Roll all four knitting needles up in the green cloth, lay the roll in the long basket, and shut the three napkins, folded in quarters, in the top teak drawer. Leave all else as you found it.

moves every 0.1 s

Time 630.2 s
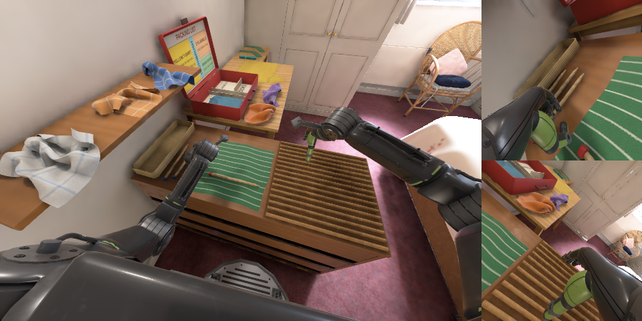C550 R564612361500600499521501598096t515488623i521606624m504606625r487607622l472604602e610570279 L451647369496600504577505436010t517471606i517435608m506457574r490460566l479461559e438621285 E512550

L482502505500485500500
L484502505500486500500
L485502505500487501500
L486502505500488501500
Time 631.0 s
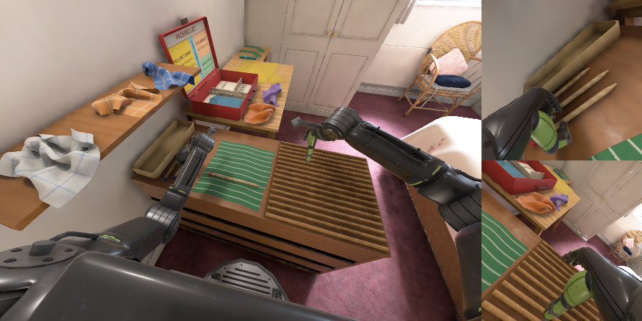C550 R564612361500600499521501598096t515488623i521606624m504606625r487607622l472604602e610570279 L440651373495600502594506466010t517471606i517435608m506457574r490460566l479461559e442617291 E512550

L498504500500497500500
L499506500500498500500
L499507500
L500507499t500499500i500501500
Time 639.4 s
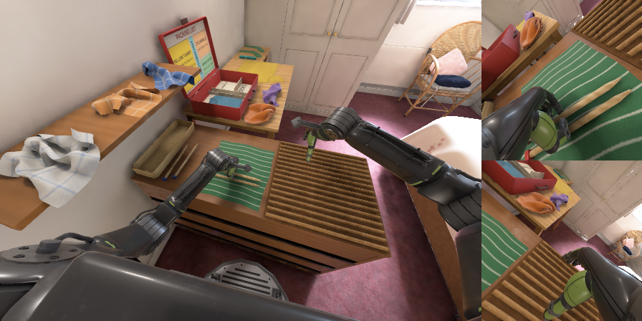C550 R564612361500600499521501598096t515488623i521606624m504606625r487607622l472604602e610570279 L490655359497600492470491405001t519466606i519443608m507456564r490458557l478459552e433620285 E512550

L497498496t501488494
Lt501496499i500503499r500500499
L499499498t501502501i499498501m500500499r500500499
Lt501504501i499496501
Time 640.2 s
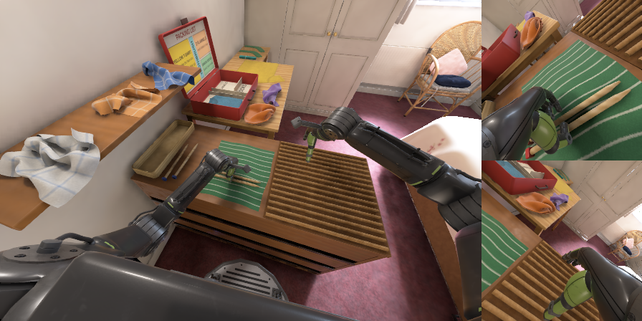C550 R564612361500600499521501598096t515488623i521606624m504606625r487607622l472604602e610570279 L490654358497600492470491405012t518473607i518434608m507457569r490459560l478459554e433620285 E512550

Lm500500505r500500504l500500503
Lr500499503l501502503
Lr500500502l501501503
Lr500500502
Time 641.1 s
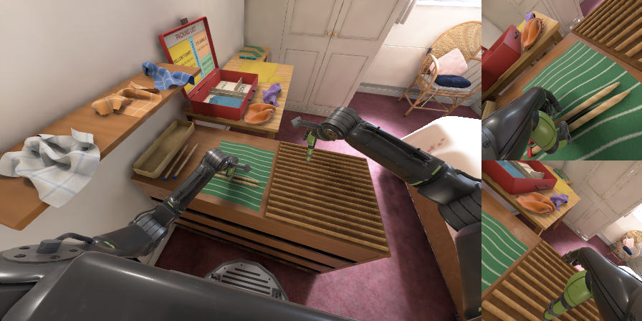C550 R564612361500600499521501598096t515488623i521606624m504606625r487607622l472604602e610570279 L490653358497600492470491405010t517471607i517435608m507457574r490460566l479461560e433620285 E512550

L499490500
L500491499
L500492499
L498494500501499500500
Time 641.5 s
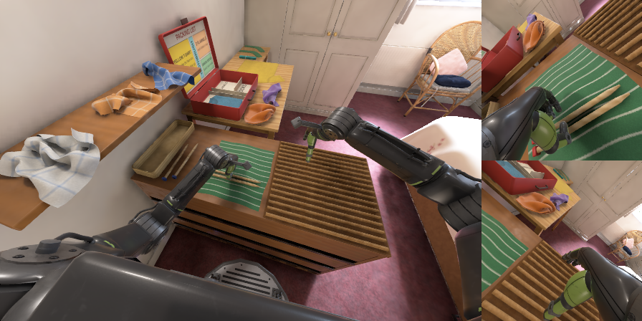C550 R564612361500600499521501598096t515488623i521606624m504606625r487607622l472604602e610570279 L490650358497600492470491405010t517471607i517435608m507457574r490460566l479461560e433619286 E512550

L496495501501497500500
L493496502501495500500
L490496503501492500500
L486497504501490500500
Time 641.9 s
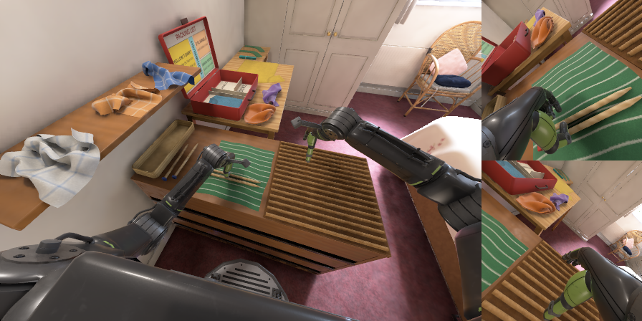C550 R564612361500600499521501598096t515488623i521606624m504606625r487607622l472604602e610570279 L486648359498600493480493402010t517471607i517435608m507457574r490460566l479461560e432620285 E512550

L484497505502488500500
L482497506503487500500
L480497507503486500500e496500498
L478497507502484500500
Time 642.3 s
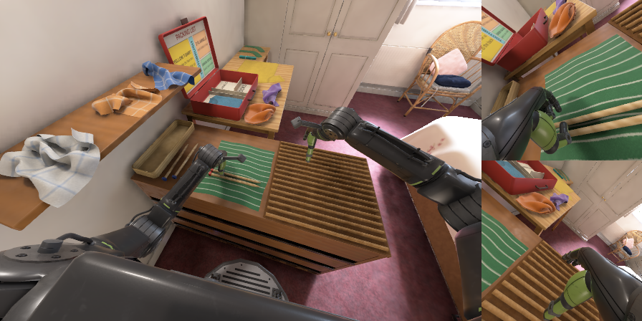C550 R564612361500600499521501598096t515488623i521606624m504606625r487607622l472604602e610570279 L478647363499600496500496400010t517471607i517435608m507457574r490460566l479461560e431620284 E512550

L478497508502483500500
L479498508503483500500
L478498507503483500500
L477498507502483501500
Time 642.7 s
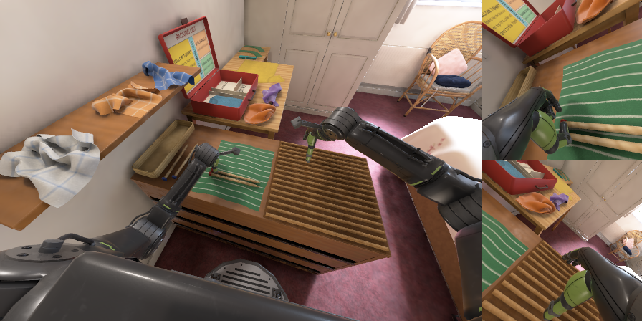C550 R564612361500600499521501598096t515488623i521606624m504606625r487607622l472604602e610570279 L469647366500600500526500403010t517471607i517435608m507457574r490460566l479461560e432621283 E512550

L478499507502484501500
L480499507502485500500
L481499507501486500500
L481498507501486501500
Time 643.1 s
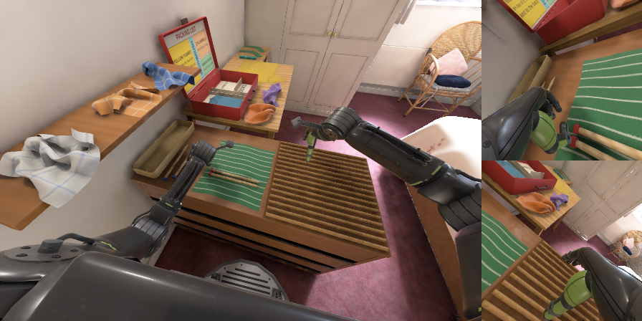C550 R564612361500600499521501598096t515488623i521606624m504606625r487607622l472604602e610570279 L460647370499600502547502412010t517471607i517435608m507457574r490460566l479461560e433621284 E512550

L482499506501486501500
L481499506501485501500
L479500506500485501500
L478500507500485501500
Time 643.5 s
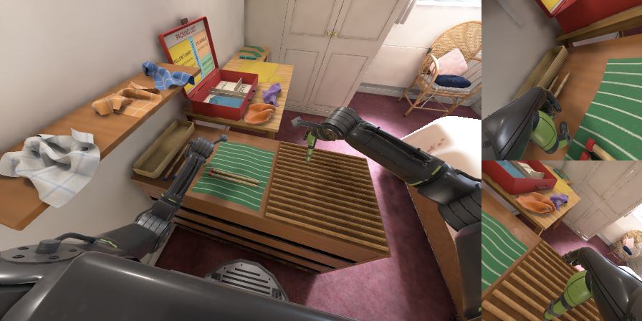C550 R564612361500600499521501598096t515488623i521606624m504606625r487607622l472604602e610570279 L451647373498600502565503424010t517471607i517435608m507457574r490460566l479461560e435620286 E512550

L478500507501484501500
L478501507501484500500e502494510
L478502507501484500500e501493511
L479501507501485501500
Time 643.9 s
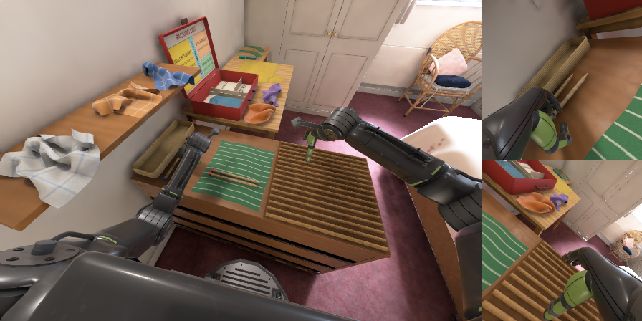C550 R564612361500600499521501598096t515488623i521606624m504606625r487607622l472604602e610570279 L442648376496600502582504442010t517471607i517435608m507457574r490460566l479461560e436618290 E512550

L480502506500485501500
L482502506500486500500
L484502505501488500500
L486502504501490501500
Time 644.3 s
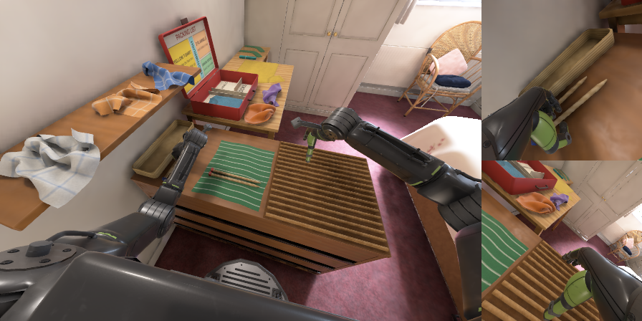C550 R564612361500600499521501598096t515488623i521606624m504606625r487607622l472604602e610570279 L435649379496600502590505458010t517471607i517435608m507457574r490460566l479461560e438615294 E512550

L489503503500491501500
L492503502500493500500
L495503501500495500500
L497504500
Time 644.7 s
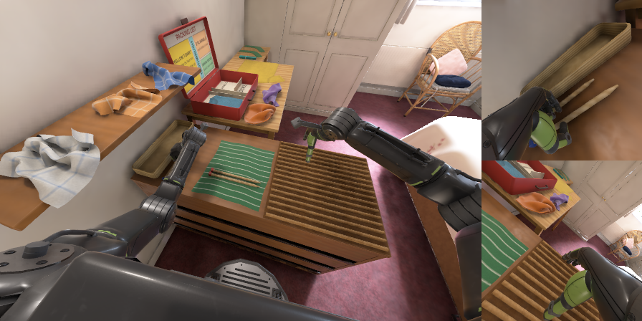C550 R564612361500600499521501598096t515488623i521606624m504606625r487607622l472604602e610570279 L431651380495600502595505468010t517471607i517435608m507457574r490460566l479461560e439613297 E512550

L499506499500498500500
L500507499
L501507499501499500500i500501500
L501506499t500499500
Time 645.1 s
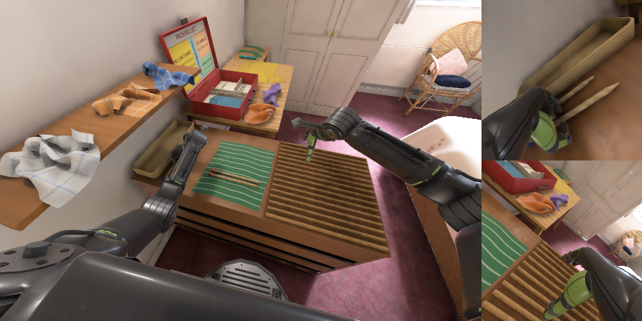C550 R564612361500600499521501598096t515488623i521606624m504606625r487607622l472604602e610570279 L431654380495600502595505470010t517471607i517435608m507457574r490460566l479461560e440613297 E512550

L501505499
L502503499t500497499i500503499r500500499l500500499
L503502498t500499500i500501500r499500500l501500500
L503502498t501497499i501503499r500500499
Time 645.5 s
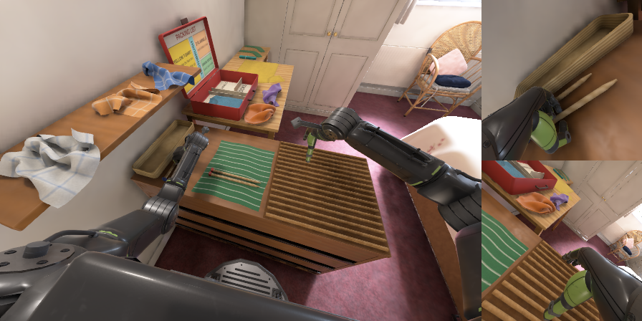C550 R564612361500600499521501598096t515488623i521606624m504606625r487607622l472604602e610570279 L432657380495600502595506470007t517469606i518437608m507457574r490460566l479461559e440614296 E512550

L502502499t500501500i500501500r500500501
L501501499t500498499i500503499r500500499l500500499
L501500499t500500501i500499500r500500501l500501500
hold
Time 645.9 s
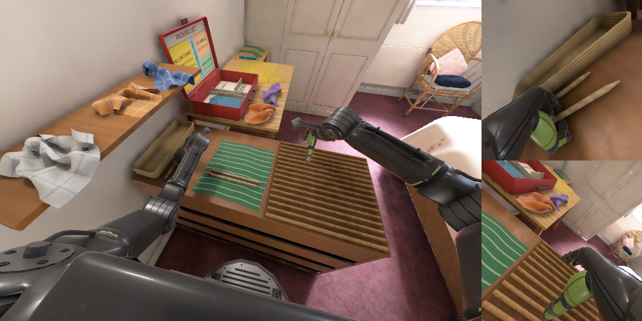C550 R564612361500600499521501598096t515488623i521606624m504606625r487607622l472604602e610570279 L433657380495600502595506470005t518468606i518438607m507457574r490460566l479461559e441614296 E512550

L500500499l500500501
hold
Lt500502501
Lt500496501i500504501r500500499
hold
Lt500496500i500505500
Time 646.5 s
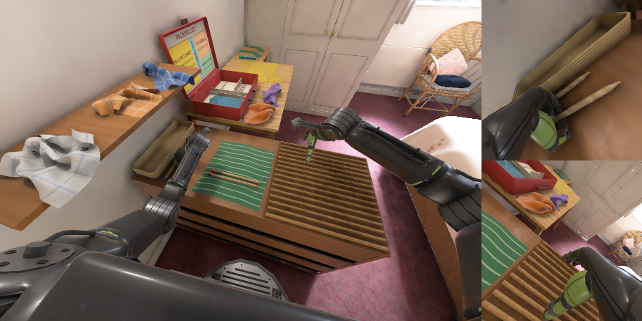C550 R564612361500600499521501598096t515488623i521606624m504606625r487607622l472604602e610570279 L433657380495600502595506470001t517465607i518440608m507457574r490460566l479461560e441614296 E512550

Lt500502500i500501499
Lt500500499i500503498m500500499r500500499l500500499
Lt501499498i501504498m500500497r500500497l501500497
hold
Lt500497499m500500497r500500497l501499497
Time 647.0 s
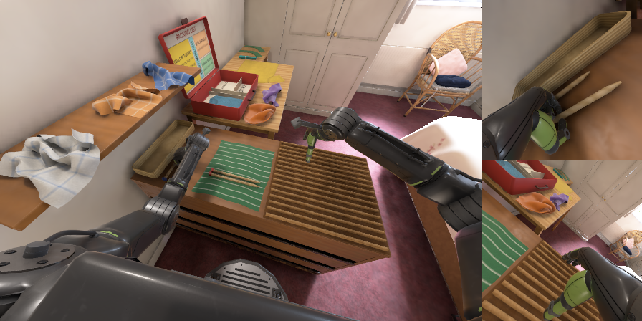C550 R564612361500600499521501598096t515488623i521606624m504606625r487607622l472604602e610570279 L433658380495600502595505470001t518465605i519442607m507457571r490460563l479461557e441614296 E512550

Lm500500497r500500497
Li500503499m500500497r500500497l500500498
Lm500500497r500500497l500500498
hold
Lm500500497r500499498l500499498
